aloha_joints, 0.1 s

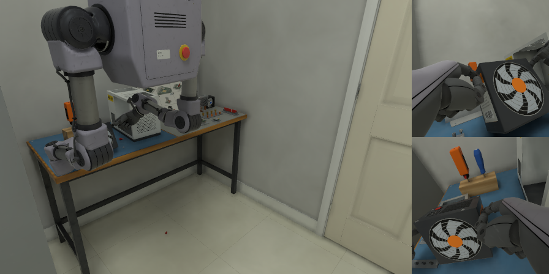R joints -7 -5 109 24 -60 34, 468 -131 882, 13 76 -64, 93 -32 -20, 0, tips 33 78 95, 27 113 120, 5 40 64, -11 38 58, -27 36 55. L joints -2 -2 82 97 -40 -79, 496 36 833, 44 -69 -57, -70 13 -70, 0, tips 33 -78 95, 26 -109 121, 5 -40 64, -11 -38 59, -27 -36 54. Torso joints 532. Base. Camera -635 559 1353, 56 -74 -38, -80 -61 1
[-0.035, -0.037, 1.427, 1.700, -0.694, -1.374, 0.00, 0.033, -0.078, 0.095, 0.026, -0.109, 0.121, 0.005, -0.040, 0.064, -0.011, -0.038, 0.059, -0.027, -0.036, 0.054, -0.124, -0.094, 1.910, 0.426, -1.050, 0.594, 0.00, 0.033, 0.078, 0.095, 0.027, 0.113, 0.120, 0.005, 0.040, 0.064, -0.011, 0.038, 0.058, -0.027, 0.036, 0.055, 0.532, 0.000, 0.000, 0.000]

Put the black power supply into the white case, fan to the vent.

[-0.042, -0.048, 1.423, 1.645, -0.746, -1.382, 0.00, 0.033, -0.078, 0.094, 0.025, -0.095, 0.125, 0.005, -0.040, 0.065, -0.011, -0.037, 0.059, -0.027, -0.036, 0.055, -0.162, -0.062, 1.893, 0.614, -0.987, 0.442, 0.00, 0.033, 0.078, 0.095, 0.023, 0.079, 0.126, 0.005, 0.040, 0.064, -0.011, 0.038, 0.058, -0.027, 0.035, 0.055, 0.532, 0.000, 0.000, 0.000]
